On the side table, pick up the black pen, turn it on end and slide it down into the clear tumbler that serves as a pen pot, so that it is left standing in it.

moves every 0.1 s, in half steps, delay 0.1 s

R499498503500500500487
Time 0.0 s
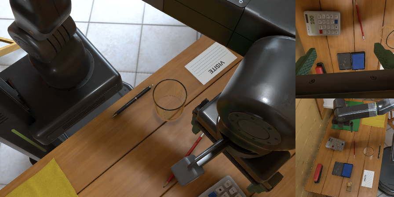C566 R524620277500600500436500577110e459541341

R485508514
R464522531501500497475
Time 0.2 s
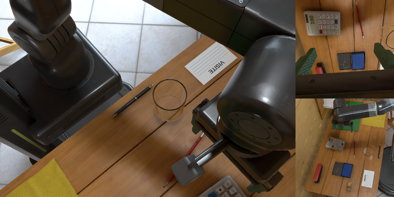C566 R523621278500600500436500577098e458541341

R445536547504500494500
R434546555507500492487
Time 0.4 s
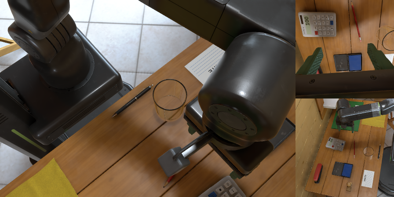C566 R518625283502600501436500577085e453539345

R431552559509500491500
R432554561508500489487
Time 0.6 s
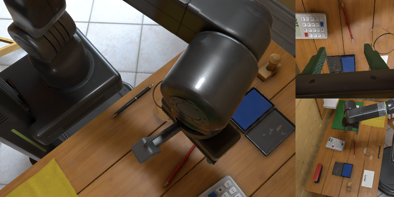C566 R510630289506600505437500577072e447537348

R432556561508500489500
R434558560510500488488
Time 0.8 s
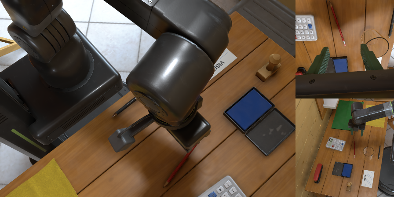C566 R505635295509599507436500577059e444536350

R435558557511500490500
R436560556511500490489
